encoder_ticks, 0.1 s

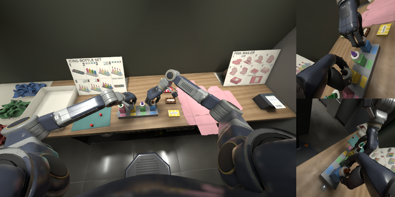R joints 33 57 -77 73 90 -78 -72, 474 -68 121, 0 0 -100, -24 97 0, 26, tips 15 27 124, 24 68 125, 6 69 125, -10 40 62, -21 39 56. L joints 48 63 -103 103 42 -52 31, 472 83 120, 0 1 -100, -82 57 0, 26, tips 16 -27 124, 23 -69 125, 5 -68 124, -10 -40 62, -21 -39 56. Torso joints 719. Base. Camera 105 -5 709, 57 -4 -82, -7 -100 0
2423,2699,1170,2875,3067,1163,1232,26,15,27,124,24,68,125,6,69,125,-10,40,62,-21,39,56,2596,2760,881,3217,2521,1451,2404,26,16,-27,124,23,-69,125,5,-68,124,-10,-40,62,-21,-39,56,719,0,0,2048

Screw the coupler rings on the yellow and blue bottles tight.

2499,2662,1137,2980,2973,1264,1450,11,18,54,114,22,52,120,5,54,119,-10,40,60,-20,40,55,2591,2843,849,3156,2789,1579,2088,12,18,-57,112,22,-52,120,5,-52,118,-10,-40,59,-20,-40,55,720,0,0,2048
